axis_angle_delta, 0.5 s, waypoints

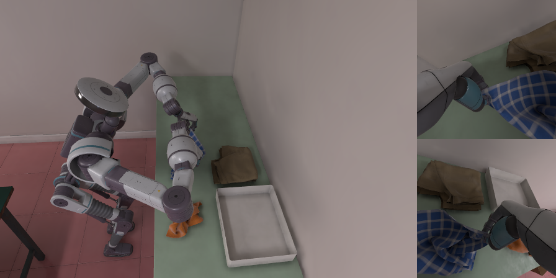R 558 -64 179, -22 16 -96, 80 -53 -27, 0, tips 22 53 150, 30 69 153, 6 67 152. L 578 226 158, -1 0 -100, -91 -42 1, 0, tips 21 -51 151, 29 -67 154, 6 -66 152. Base. Camera 450 -1121 1371, 14 71 -69, 99 -13 6

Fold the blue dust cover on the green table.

right position: 0.1 -0.1 4.1; rotation: -0.22 -0.44 0.87 14.5; thumb: 0.2 1.5 -0.6; index: -0.1 -1.2 -0.5; middle: 0.0 -0.4 -0.2
left position: -0.6 2.4 4.7; rotation: -0.01 -0.11 -0.99 10.0; thumb: 0.3 -1.7 -0.7; index: 0.0 1.3 -0.5; middle: 0.0 0.4 -0.2
base: 0.0 0.0 0.0
